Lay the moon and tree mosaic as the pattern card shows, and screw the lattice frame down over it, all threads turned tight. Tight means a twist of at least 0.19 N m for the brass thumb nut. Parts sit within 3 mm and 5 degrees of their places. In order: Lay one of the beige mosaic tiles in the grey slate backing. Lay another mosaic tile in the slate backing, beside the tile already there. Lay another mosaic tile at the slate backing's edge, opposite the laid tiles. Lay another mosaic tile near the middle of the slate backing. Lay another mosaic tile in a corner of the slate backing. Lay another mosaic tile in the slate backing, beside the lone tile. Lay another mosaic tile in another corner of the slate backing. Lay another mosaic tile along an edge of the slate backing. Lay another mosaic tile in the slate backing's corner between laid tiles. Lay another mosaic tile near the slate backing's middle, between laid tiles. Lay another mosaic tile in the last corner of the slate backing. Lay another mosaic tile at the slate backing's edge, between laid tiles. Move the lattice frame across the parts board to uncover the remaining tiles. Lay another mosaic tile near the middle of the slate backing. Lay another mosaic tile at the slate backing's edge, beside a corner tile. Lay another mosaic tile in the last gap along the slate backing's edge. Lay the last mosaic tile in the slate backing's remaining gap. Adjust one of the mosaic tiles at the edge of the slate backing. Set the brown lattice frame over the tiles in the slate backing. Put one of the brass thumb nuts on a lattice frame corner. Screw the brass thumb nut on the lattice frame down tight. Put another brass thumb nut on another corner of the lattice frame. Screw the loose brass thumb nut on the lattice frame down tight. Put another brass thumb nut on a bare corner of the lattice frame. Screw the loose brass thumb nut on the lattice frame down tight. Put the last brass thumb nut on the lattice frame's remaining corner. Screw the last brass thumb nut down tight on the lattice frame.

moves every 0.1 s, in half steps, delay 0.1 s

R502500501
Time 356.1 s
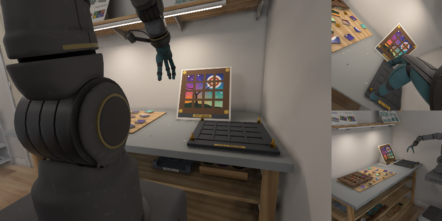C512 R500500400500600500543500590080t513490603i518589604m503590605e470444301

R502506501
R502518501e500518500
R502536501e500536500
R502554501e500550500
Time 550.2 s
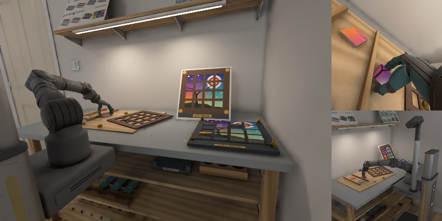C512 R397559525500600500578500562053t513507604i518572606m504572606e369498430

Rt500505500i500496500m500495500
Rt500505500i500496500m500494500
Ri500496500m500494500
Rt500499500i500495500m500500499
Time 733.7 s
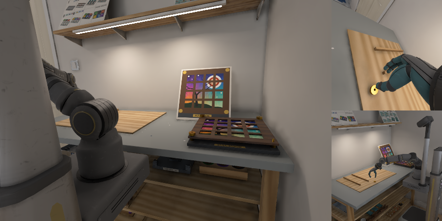C512 R375544485500600500483500599039t512513605i518565605m503565605e400488384

B500487500
hold
hold
hold
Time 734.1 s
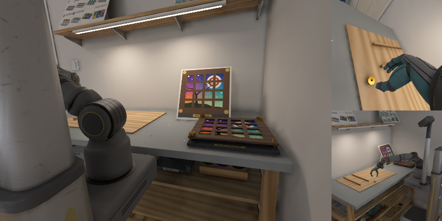C512 R377544484501600500483500599039t512513605i518565605m503565605e403488383

hold
hold
hold
R501522498
R499544496499500502500
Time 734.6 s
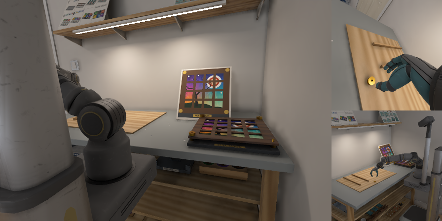C512 R377546484501600500483500599039t512513605i518565605m503565605e403488383

R499562496
R501564498
R502556501
R502544501
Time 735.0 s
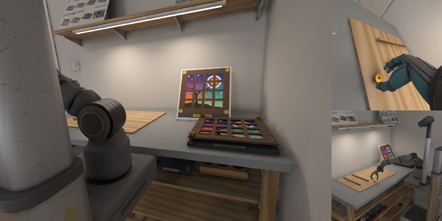C512 R377555484500600500483500599039t512513605i518565605m503565605e402490384

R502528501
hold
hold
hold
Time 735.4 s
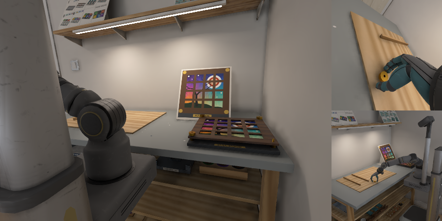C512 R377559484500600500483500599039t512513605i518565605m503565605e402491385

hold
Rt500507500i500495500m500495500
hold
Rt500507500i500494500m500495500
Rt500506500i500494500m500495500
Rt500506500i500494500m500495500
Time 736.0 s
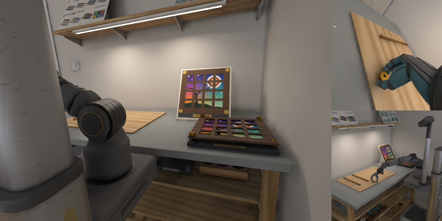C512 R377559484500600500483500599026t512520605i518559606m503559605e402491385

Rt500505500i500494500m500495500
Rt500500499i500499500m500495500
Rt501505498i500496499m500499499
Rt501513497i499493498m500498499
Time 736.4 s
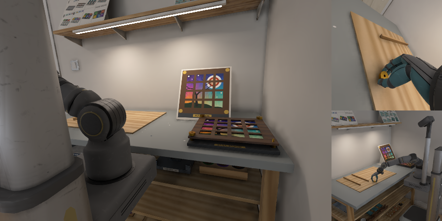C512 R377559484500600500483500599021t512522605i518555606m503555606e402491385

Rt502519495i499490497m500496498
Ri499489497m500495498
Ri500488496m500494497
R502486501
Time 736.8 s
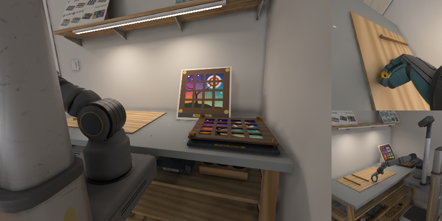C512 R377559484500600500483500599017t513525605i518555606m503556605e402491385

R502464501
R518440501500502500500t501517494m501494498
R547422504500504500500e518468488
R589424509500508500500e529458491
